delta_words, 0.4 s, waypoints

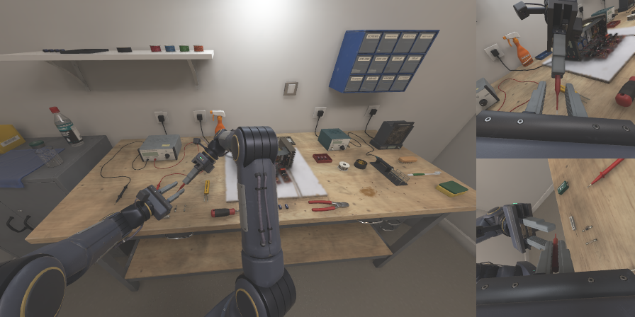R -203 463 474, -66 54 -52, 5 72 69, 7. L -234 475 444, 51 17 84, 73 43 -53, 30. Camera 615, 0 60 80, 100 0 0

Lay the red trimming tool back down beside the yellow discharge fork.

R left 8 down 4 near 6 tipnear 2 cw 1 tipleft 1 close 7 L left 1 tipaway 0
